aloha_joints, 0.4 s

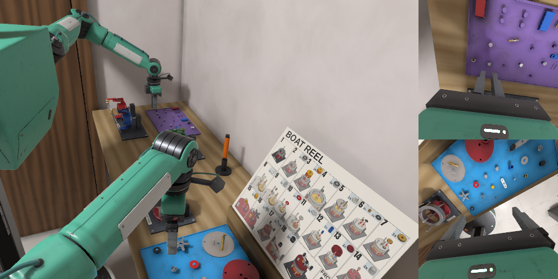R joints 69 54 -69 115 -100 98 -121, 518 -255 998, 0 0 -100, 0 -100 0, 110. L joints 42 95 -73 88 95 -59 14, 381 712 858, 0 0 -100, 36 -93 0, 15. Torso joints 681. Base. Camera 530 -764 1536, 9 86 -50, 100 -6 8
[0.735, 1.652, -1.276, 1.536, 1.664, -1.037, 0.239, 0.13, 1.206, 0.935, -1.212, 2.014, -1.739, 1.714, -2.113, 1.00, 0.681, 0.000, 0.000, 0.000]

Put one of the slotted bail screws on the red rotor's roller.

[0.731, 1.594, -1.271, 1.469, 1.646, -1.032, 0.228, 0.13, 1.206, 0.936, -1.212, 2.015, -1.739, 1.714, -2.113, 1.00, 0.681, 0.000, 0.000, 0.000]
